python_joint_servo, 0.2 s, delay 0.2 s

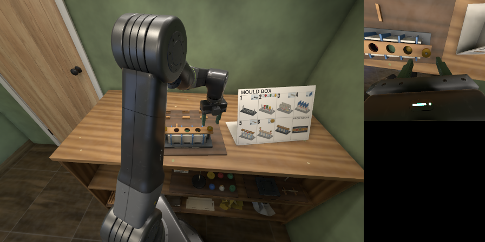R joints 59 32 80 0 68 145, 257 -464 1005, -1 1 -100, -42 -91 0, 60. Torso joints 441. Base. Head -34 42. Camera -100 -50 1489, 61 -42 -67, -57 -82 0
arm.servo_j([1.038, 0.559, 1.401, -0.004, 1.189, 2.534])
arm.gripper.move(0.060)
torso.move(0.441)
base.move(0.000, 0.000, 0.000)
head.move(-0.601, 0.731)

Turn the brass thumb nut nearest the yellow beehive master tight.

arm.servo_j([1.022, 0.385, 1.493, -0.003, 1.274, 2.549])
